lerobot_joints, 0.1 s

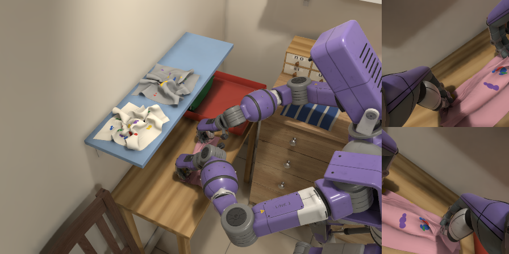R joints 99 17 -80 79 31 -67 64, 648 8 27, 8 1 -100, 99 8 8, 0, tips 16 45 122, 21 57 125, 4 54 124, -12 52 122. L joints 100 45 -82 96 35 -63 67, 626 183 25, 7 0 -100, -99 -8 -7, 0, tips 12 -45 124, 23 -46 124, 4 -55 127, -13 -47 121. Torso joints 342. Base. Camera 145 840 1168, 38 -56 -73, -85 -53 -4
{"right_j1.pos": 99.1, "right_j2.pos": 16.6, "right_j3.pos": -79.6, "right_j4.pos": 79.1, "right_j5.pos": 31.0, "right_j6.pos": -67.3, "right_j7.pos": 64.0, "right_grip.pos": 0, "right_thumb_x.pos": 15.6, "right_thumb_y.pos": 44.9, "right_thumb_z.pos": 121.7, "right_index_x.pos": 21.0, "right_index_y.pos": 57.3, "right_index_z.pos": 125.2, "right_middle_x.pos": 4.0, "right_middle_y.pos": 53.8, "right_middle_z.pos": 124.0, "right_ring_x.pos": -12.3, "right_ring_y.pos": 51.6, "right_ring_z.pos": 121.9, "left_j1.pos": 99.6, "left_j2.pos": 44.8, "left_j3.pos": -82.4, "left_j4.pos": 95.7, "left_j5.pos": 35.3, "left_j6.pos": -62.6, "left_j7.pos": 67.5, "left_grip.pos": 0, "left_thumb_x.pos": 11.7, "left_thumb_y.pos": -44.8, "left_thumb_z.pos": 124.1, "left_index_x.pos": 22.9, "left_index_y.pos": -46.3, "left_index_z.pos": 124.4, "left_middle_x.pos": 4.1, "left_middle_y.pos": -54.8, "left_middle_z.pos": 127.2, "left_ring_x.pos": -12.8, "left_ring_y.pos": -46.7, "left_ring_z.pos": 121.1, "t1.pos": 341.6, "forward.pos": 0.0, "left.pos": 0.0, "turn_left.pos": 0.0}

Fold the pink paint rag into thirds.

{"right_j1.pos": 99.3, "right_j2.pos": 16.6, "right_j3.pos": -79.1, "right_j4.pos": 79.4, "right_j5.pos": 33.7, "right_j6.pos": -68.9, "right_j7.pos": 62.8, "right_grip.pos": 0, "right_thumb_x.pos": 17.2, "right_thumb_y.pos": 59.9, "right_thumb_z.pos": 114.8, "right_index_x.pos": 20.1, "right_index_y.pos": 44.4, "right_index_z.pos": 120.2, "right_middle_x.pos": 4.6, "right_middle_y.pos": 50.7, "right_middle_z.pos": 122.3, "right_ring_x.pos": -12.4, "right_ring_y.pos": 51.5, "right_ring_z.pos": 122.0, "left_j1.pos": 100.1, "left_j2.pos": 44.9, "left_j3.pos": -82.3, "left_j4.pos": 96.3, "left_j5.pos": 38.2, "left_j6.pos": -64.3, "left_j7.pos": 66.1, "left_grip.pos": 0, "left_thumb_x.pos": 17.6, "left_thumb_y.pos": -67.1, "left_thumb_z.pos": 114.3, "left_index_x.pos": 19.2, "left_index_y.pos": -35.0, "left_index_z.pos": 119.5, "left_middle_x.pos": 4.7, "left_middle_y.pos": -43.8, "left_middle_z.pos": 121.7, "left_ring_x.pos": -12.8, "left_ring_y.pos": -46.6, "left_ring_z.pos": 121.2, "t1.pos": 341.6, "forward.pos": 0.1, "left.pos": 0.0, "turn_left.pos": 0.0}
